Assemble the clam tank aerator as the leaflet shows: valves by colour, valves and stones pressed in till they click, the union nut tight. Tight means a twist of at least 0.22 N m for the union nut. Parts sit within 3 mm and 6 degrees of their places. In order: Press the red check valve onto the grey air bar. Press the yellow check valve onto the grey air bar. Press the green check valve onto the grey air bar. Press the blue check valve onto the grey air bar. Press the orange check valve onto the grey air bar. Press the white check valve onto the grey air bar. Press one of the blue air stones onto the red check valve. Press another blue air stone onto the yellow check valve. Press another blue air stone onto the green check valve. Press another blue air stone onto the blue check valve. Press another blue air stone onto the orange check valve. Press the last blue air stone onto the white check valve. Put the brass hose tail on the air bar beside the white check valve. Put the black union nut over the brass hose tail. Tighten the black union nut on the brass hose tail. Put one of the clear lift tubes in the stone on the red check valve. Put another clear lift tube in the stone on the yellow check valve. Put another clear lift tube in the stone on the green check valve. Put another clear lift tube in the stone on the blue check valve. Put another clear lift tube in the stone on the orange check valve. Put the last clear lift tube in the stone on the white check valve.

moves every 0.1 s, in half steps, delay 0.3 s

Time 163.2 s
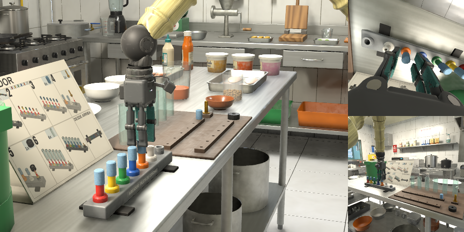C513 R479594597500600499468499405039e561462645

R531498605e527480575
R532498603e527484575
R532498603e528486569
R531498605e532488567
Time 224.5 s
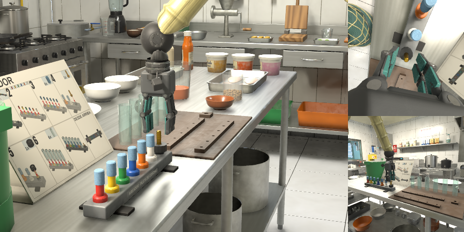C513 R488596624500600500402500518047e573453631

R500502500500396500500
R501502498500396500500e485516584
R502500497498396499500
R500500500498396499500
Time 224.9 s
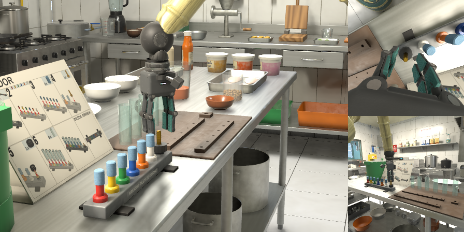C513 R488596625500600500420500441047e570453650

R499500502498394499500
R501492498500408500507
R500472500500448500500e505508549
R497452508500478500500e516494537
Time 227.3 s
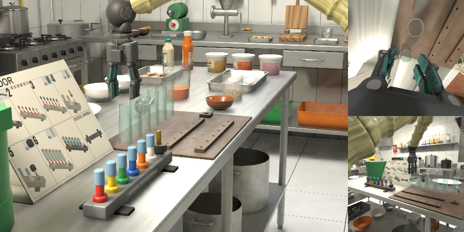C513 R461582670500600500595500467054e565482714

R502550497
R499546497e488522504
R501534498
R500520500500500500460
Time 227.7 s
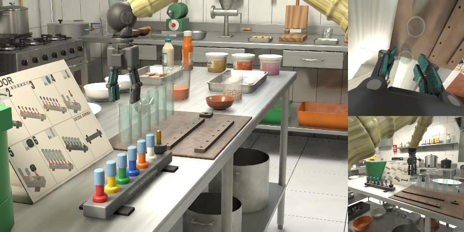C513 R461586670500600500594500467054e564483714

R500506500500500500460
R501500498500500500460
R501498498499500502460
hold
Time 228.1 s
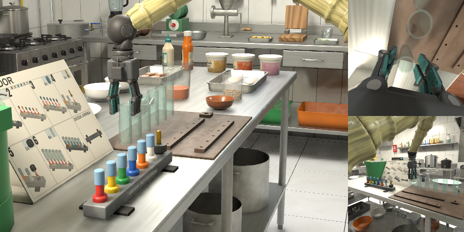C513 R461594670500600500595500467054e561487714

hold
hold
hold
R501494498
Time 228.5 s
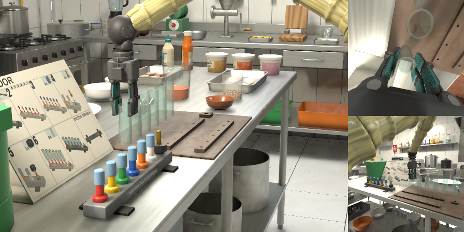C513 R461594670500600500595500467037e562487714

R501488498
R501474498
R499458497
R499436490
R500418478
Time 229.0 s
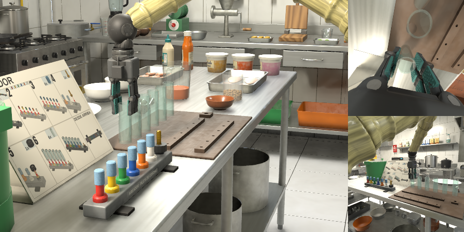C513 R461593670500600500595500467037e562486714

R501412460e510466478
R501418441e502470468
R500438421e494472455
R498458405e485478444
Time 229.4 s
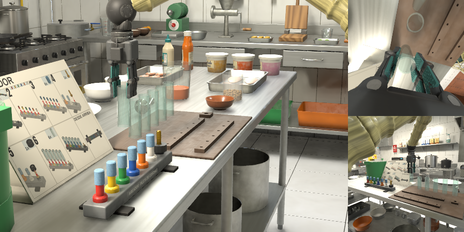C513 R461578667499600499594500467037e565481713

R498476398e478484440
R500490396e476490436
R500498396500500500500e474494435
R498498395e474498435
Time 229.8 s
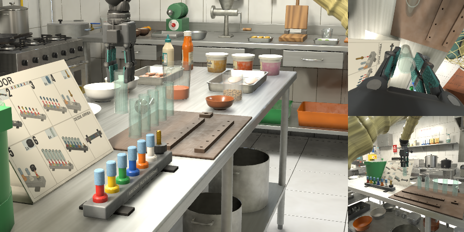C513 R461565648500600500594500467037e564474703

R498498395e477498434
R498500395e476502431
R500500396e477502430
R498498395e480504429
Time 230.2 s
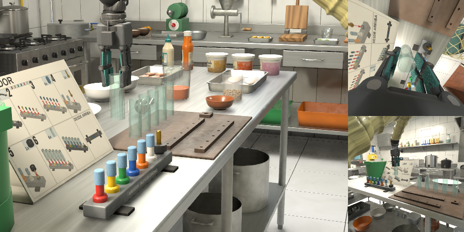C513 R461565625500600500594500467037e559473689

R499500393e480508426
R501500395e482510426
R500498396e483510424
R500500396e485514422
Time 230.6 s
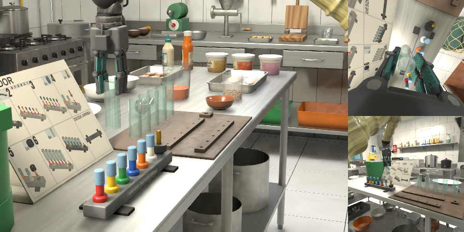C513 R460565602500600500594500467037e554473672

R498500395e486518421
R498500395e487522419
R498500395e488524420
R500498396e490526418
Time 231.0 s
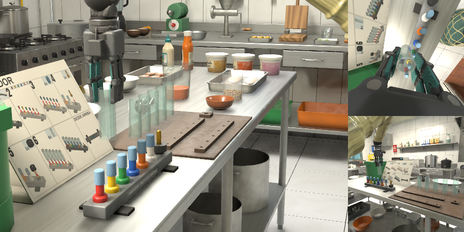C513 R460565578501600500594500467037e550476655

R499500401e493528421
R500500411e496530427
R500500432
R500500457
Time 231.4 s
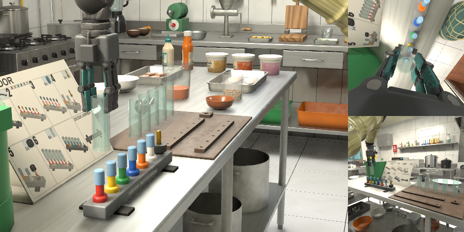C513 R459565555501600500594499467037e547481636

R501498481
hold
R500500500
hold
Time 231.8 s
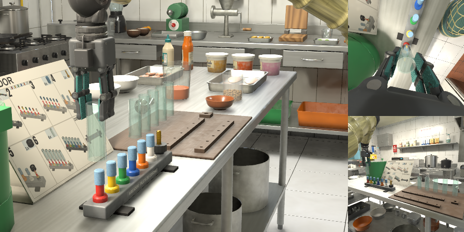C513 R459565542500600500595500467037e546487623

hold
hold
hold
R501500503
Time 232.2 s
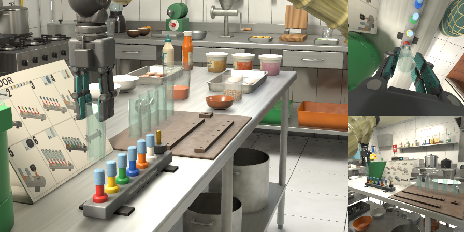C513 R459565541500600500595500467037e546487623

hold
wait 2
R503516499
R504534498
R503548499501500498500
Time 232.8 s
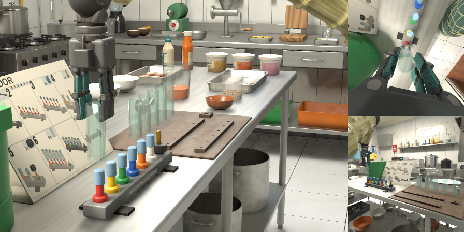C513 R459565542500600500595500467037e546487623

R500556500
R500556500
R500550500
R503538499e489518502
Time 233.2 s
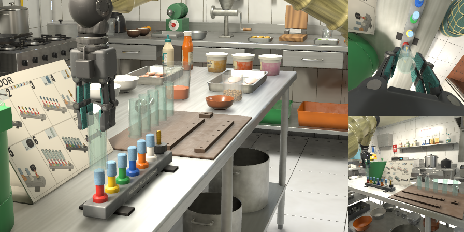C513 R460572542501600500594499467037e545489623

R503526499
R500520500
R500520500
R500520500
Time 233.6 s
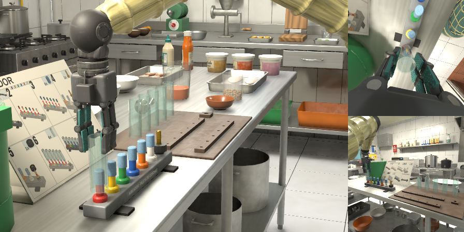C513 R460583542501600500594499467037e543494622

R500516500
R500508500
hold
hold
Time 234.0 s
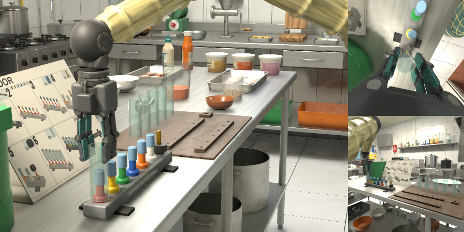C513 R460588542501600500595499467037e542496622

R500504500501500498515
hold
R501502498
R501494498
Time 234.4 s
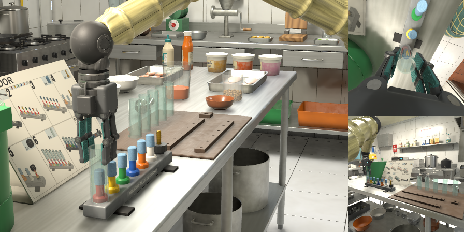C513 R460588542501600500595499467037e542496622

R502490501
R500486500
R500470500
R501454506
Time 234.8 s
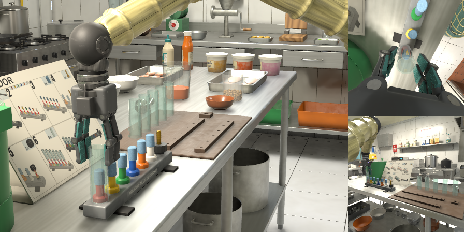C513 R460588542502600500594499467052e541496622

R503450536500500500503
R504456570500500500503
R505472597e509456583
R505488607500500500500e507462594
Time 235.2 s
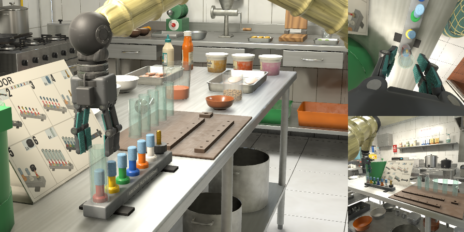C513 R460582542502600500594499467052e543493623

R506496610e509466590
R507498608e513470588
R508500611e514476587
R505500612500500500500e517480586
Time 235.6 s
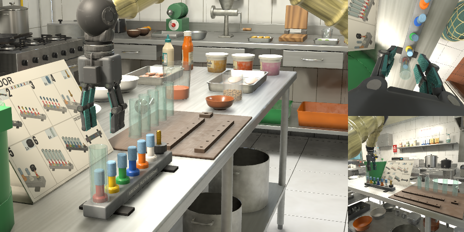C513 R461576562501600500595499467055e545484639

R506498610e518482584
R506498610e519486583
R507498608e522488579
R507500608e523492578
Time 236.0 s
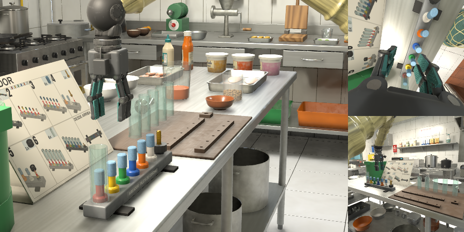C513 R462576586500600500595500467055e549478659

R506500610e524494576
R506498610e527496575
R506498610e527498575
R507500608e528502574
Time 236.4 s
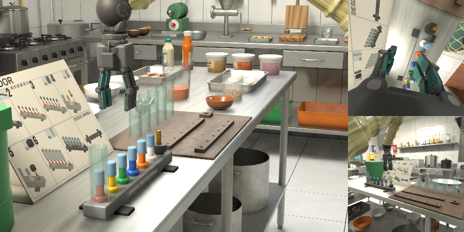C513 R463576611500600500595500467055e554475678

R506500610500500500500
R507500608
R507498608
R505498607e532512567
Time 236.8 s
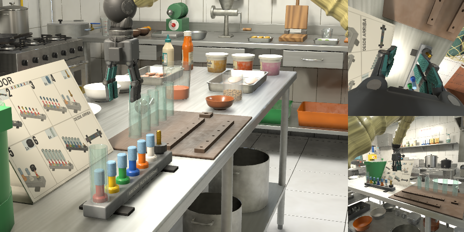C513 R465575635500600500595500467055e560474695

R504502609e530516566
R504506609e531516562
R506512603e527518557
R508518589
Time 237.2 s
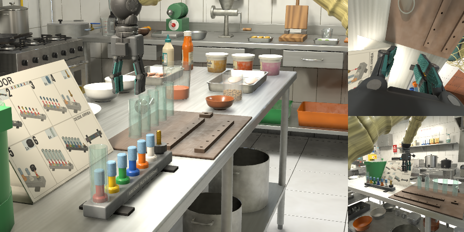C513 R466575660500600500595500468055e567476711

R504524563
R501526534
R501516513
hold
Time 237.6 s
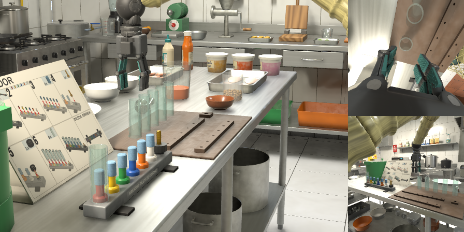C513 R467578683500600500595500467055e573480724

R501498498
hold
hold
hold
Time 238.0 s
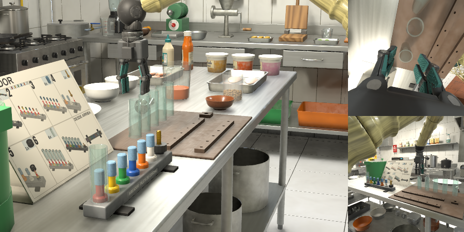C513 R468582688500600500595500468055e574482726

hold
R501498496
hold
hold
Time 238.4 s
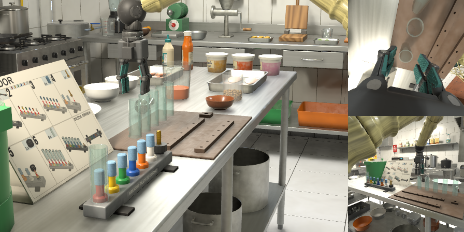C513 R467582688500600500595500467055e574482726

hold
R500518500
R500538500
R500548500
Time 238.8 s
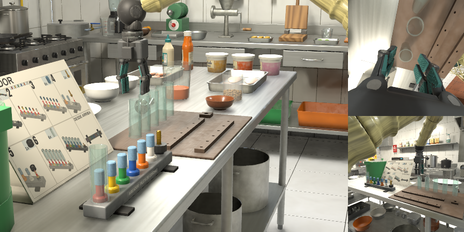C513 R467582688500600500595500467055e573482725

R500546500e491520506
R503534499
R503520499499500502460
R501506498499500502460
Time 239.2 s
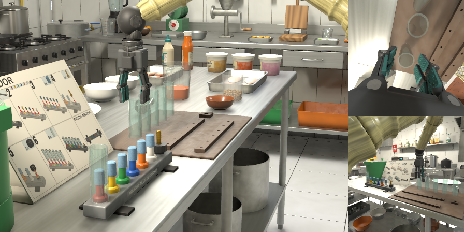C513 R467590688500600500595500467055e571484725

R501500498500500500460
R501498498500500500462
hold
hold
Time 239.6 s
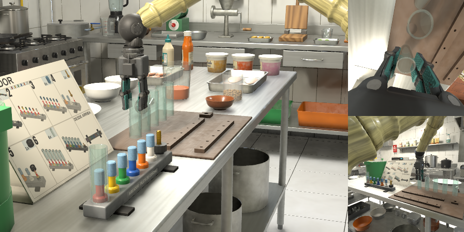C513 R467594688500600500595500468037e570487726

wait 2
R499494497
R499488497
R501474498
R501456496
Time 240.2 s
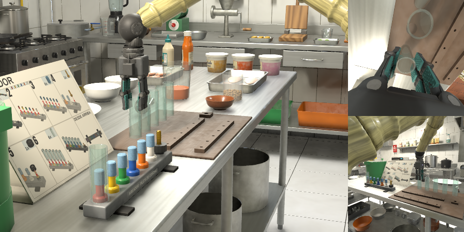C513 R467594688500600500595500468037e570487726

R501432488
R501416477e515468488
R500412454e508466477
R498420434e500466464
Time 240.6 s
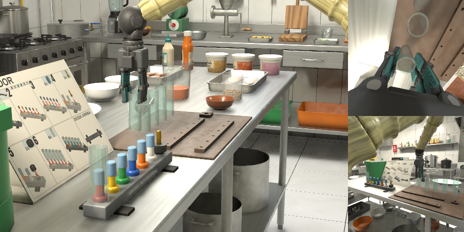C513 R467587687500600499595500467037e572484726

R496440416e491468453
R498460402e481474446
R498480395e476480443
R499492393500500500500e473484439
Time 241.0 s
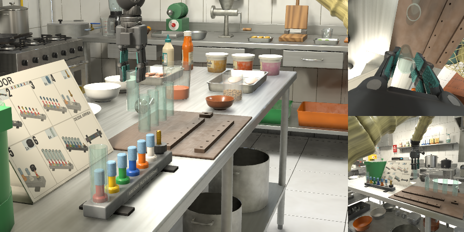C513 R467569676500600500595500468037e574477721

R496498394e472488438
R496498394e472490438
R497498392e473492436
R499500393e474494435
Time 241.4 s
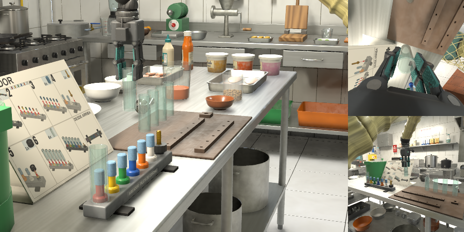C513 R467565653500600500595500468037e569472708

R499500393e473496432
R497498392e475498430
R497500392e476502428
R499500393e477504427
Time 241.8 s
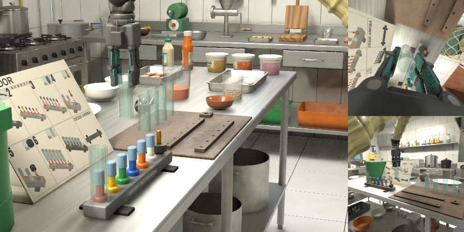C513 R466565629500600500595500468037e563470693

R499498393e478504425
R497498392e479508423
R497500392e479510423
R497500392e482512423
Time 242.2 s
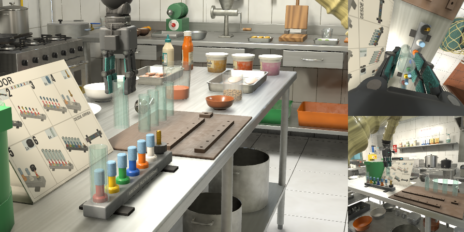C513 R465565605500600500595500468037e557470676

R498500395e483516421
R498498395e486520421
R498498398e487520422
R499500408e490520428
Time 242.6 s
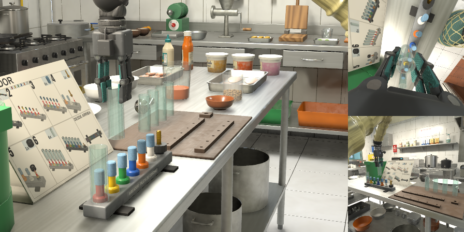C513 R465565581500600500595500468037e552472658

R499500430e493518445
R500500454e496514463
R500498478e497506483
hold
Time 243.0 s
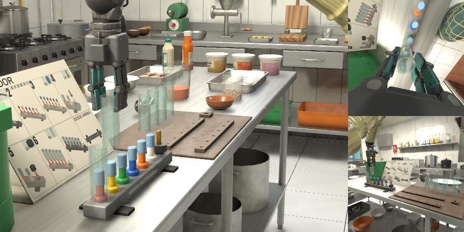C513 R464565559500600500595500468037e549477641

hold
hold
R500500500
hold
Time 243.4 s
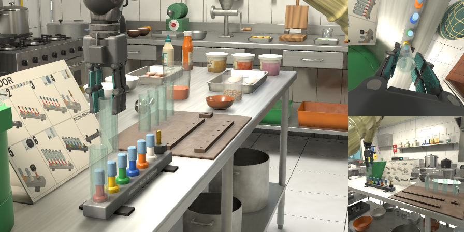C513 R464565555500600500595500468037e549479636

hold
R501500503
hold
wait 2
R501514498
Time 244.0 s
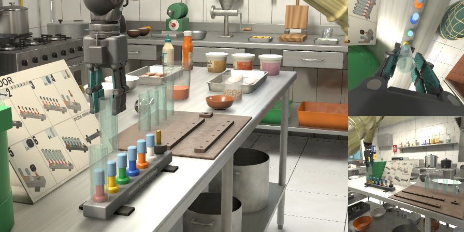C513 R464565556500600500595500468037e549479636

R503534499
R503550499
R500556500
R500556500
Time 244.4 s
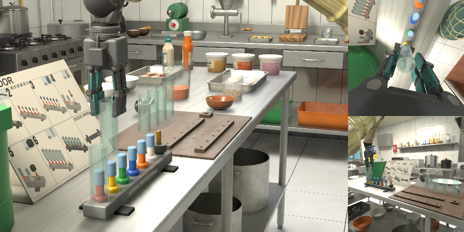C513 R464567555500600500595500468037e549479636

R500548500501500498500
R500536500
R502528501
R502522501e494510506
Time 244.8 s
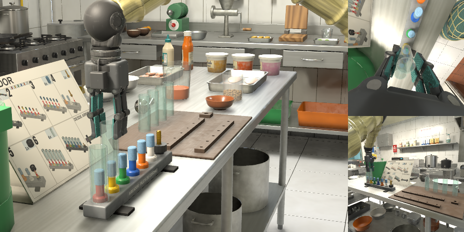C513 R464580555500600500595499468037e546483635

R500518500e492512504
R500518500
R500516500
R501508498
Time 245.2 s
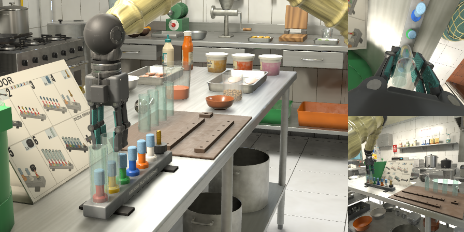C513 R464586556501600500595499468037e544486635

hold
R500506500
hold
R500506500500500500515
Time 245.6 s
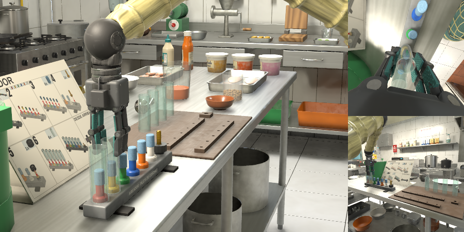C513 R464588556501600500595499468037e543487635

R500504500
hold
R501498498
R503494499
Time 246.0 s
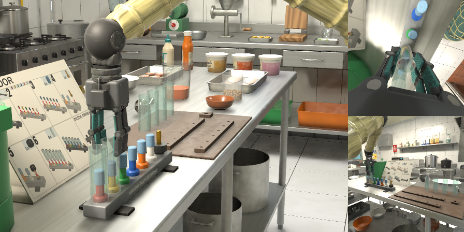C513 R464588556501600500595499468042e543487635

R500492500
R500488500
R500472500
R501454506500500500503
